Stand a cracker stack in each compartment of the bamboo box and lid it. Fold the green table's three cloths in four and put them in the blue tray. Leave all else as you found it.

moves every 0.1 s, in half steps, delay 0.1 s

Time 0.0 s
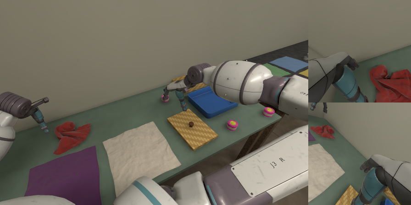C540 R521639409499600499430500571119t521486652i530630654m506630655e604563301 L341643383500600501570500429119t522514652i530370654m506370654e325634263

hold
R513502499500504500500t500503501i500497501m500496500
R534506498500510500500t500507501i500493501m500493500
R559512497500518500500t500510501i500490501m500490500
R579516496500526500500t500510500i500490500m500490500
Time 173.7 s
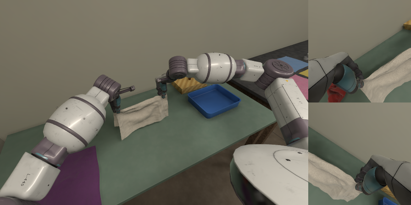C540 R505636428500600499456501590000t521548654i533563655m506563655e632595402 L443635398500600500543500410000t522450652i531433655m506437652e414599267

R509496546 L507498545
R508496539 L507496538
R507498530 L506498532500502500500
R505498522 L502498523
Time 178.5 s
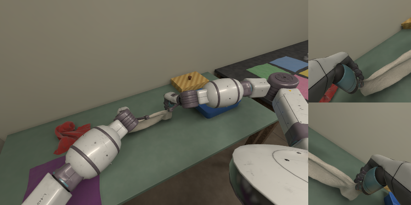C540 R514666426489597522458475588000t521548654i533562655m506562655e648611400 L452664397490597522541525412000t522450652i531433655m506437652e411616260

R513532473506500502500 L511530472506500502500e493522474
R513532473505500503500 L513530473506500502500e493522474
R513530473505500503500 L514532471505500503500e495522478
R513528473506500502500 L513530473505500503500e496520481
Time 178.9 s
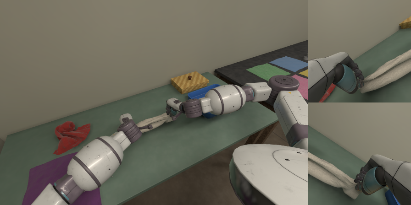C540 R517672420487596527459470586000t521548654i533562655m506562655e650615399 L454670392488596527541529413000t522450652i531433655m506437652e409621255

R511526476506500502500 L511528476505500503500
R507522481 L509522482503500502500
R506516487502500501500 L506514487
L504508493502500501500
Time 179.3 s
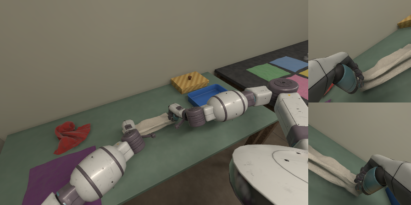C540 R519677415486594530459467585000t521548654i533562655m506562655e651619399 L456676387486594530540533415000t522450652i531433655m506437652e409625251

hold
hold
R500500500
hold
hold
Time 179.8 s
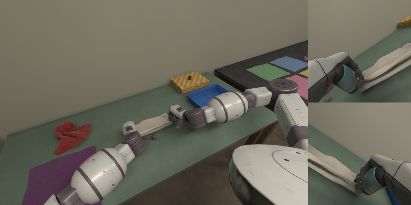C540 R520678414485594531460466585000t521548654i533562655m506562655e652619399 L457677386485594531540534415000t522450652i531433655m506437652e409626251

R503502495e500492500 L503500495
R505504489 L505502489
R508504484 L506506483
R510506480 L509506479
R510506480 L510506480
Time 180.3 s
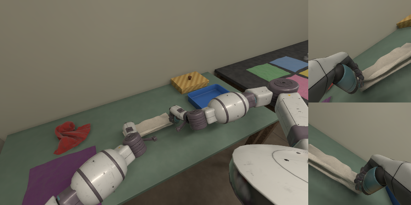C540 R521679412485594531460466585000t521548654i533562655m506562655e652619398 L458677384485594531540534415000t522450652i531433655m506437652e408627249

R510508478 L509506479
R511508479 L510508478e497498486
R511506479 L510508478
R510506478 L511506479
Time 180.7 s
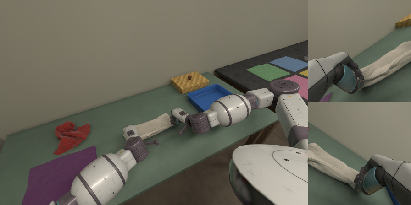C540 R523680408485594531460466585000t521548654i533562655m506562655e653620398 L460679379485594531540534415000t522450652i531433655m506437652e408627247

R510508478 L512508477
R511508479 L510506478
R511506479 L510506478
R511504479e498496499 L509504479
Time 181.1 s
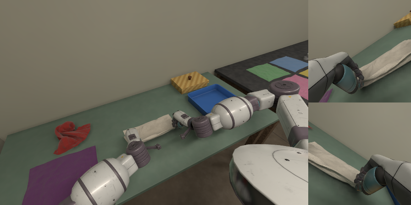C540 R525682403485594531460466585000t521548654i533562655m506562655e654621397 L462680375485594531540534415000t522450652i531433655m506437652e408628244

R509504479 L510506480
R505502484 L508504484
R505504492 L504504491
R502502497 L502502497
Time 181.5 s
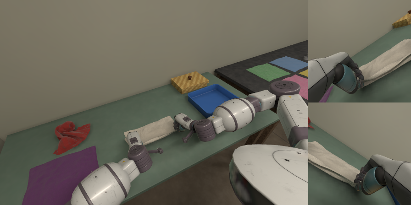C540 R527682399485594531460466585000t521548654i533562655m506562655e655621397 L464681370485594531540534415000t522450652i531433655m506437652e407630242

R501502498 Le498496499
hold
hold
hold
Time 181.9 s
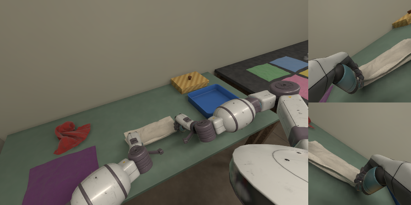C540 R527683399485594531460466585000t521548654i533562655m506562655e655621397 L464681370485594531540534415000t522450652i531433655m506437652e407629242

hold
hold
L500502500
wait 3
R498500503 L498500503
R496500507 L495500508
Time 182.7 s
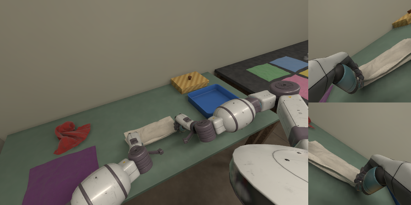C540 R527683399485594531460466585000t521548654i533562655m506562655e655621397 L464681370485594531540534415000t522450652i531433655m506437652e407629242

R495500511 L493500515
R494500513 L491500518
R495500516 L490500520
R493500515 L490500520e501494510
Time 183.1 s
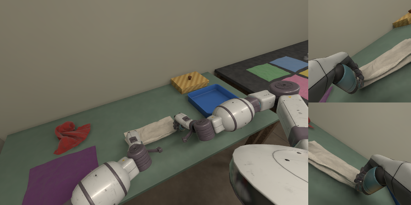C540 R526683401486594530460466585000t521548654i533562655m506562655e654621397 L463681373485594531540534415000t522450652i531433655m506437652e408629243

R494498513502500501500 L490500520e501492513
R494498513 L491498521
R493500515 L493500519
R493500515 L491498518
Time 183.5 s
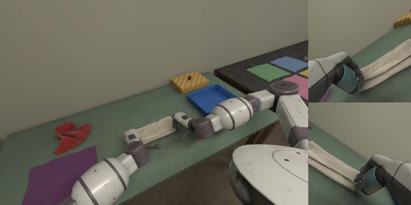C540 R525683404485594531460466585000t521548654i533562655m506562655e654621398 L461681377485594531540534415000t522450652i531433655m506437652e408629246

R496500509 L492500512
R497500505 L496500509
hold
R499500502 L499500502
